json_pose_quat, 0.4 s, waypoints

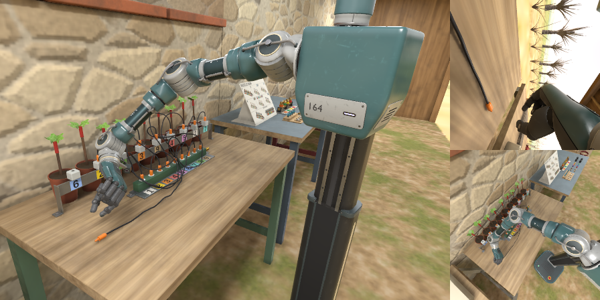R 455 -441 98, 76 24 -60, -27 96 3, 10, tips 15 29 124, 15 65 125, 7 43 74, -10 40 66, -21 39 59. Base. Camera 688 250 558, -68 -64 -37, -70 71 6
{"arm": {"position": [0.455, -0.441, 0.098], "rotation": [0.439, -0.115, 0.888, 0.075], "gripper": 0.010, "thumb": [0.015, 0.029, 0.124], "index": [0.015, 0.065, 0.125], "middle": [0.007, 0.043, 0.074], "ring": [-0.010, 0.040, 0.066], "little": [-0.021, 0.039, 0.059]}, "base": [0.000, 0.000, 0.000]}

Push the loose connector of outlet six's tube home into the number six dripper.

{"arm": {"position": [0.455, -0.442, 0.069], "rotation": [0.442, -0.110, 0.887, 0.073], "gripper": 0.011, "index": [0.015, 0.064, 0.125], "little": [-0.020, 0.039, 0.059]}}
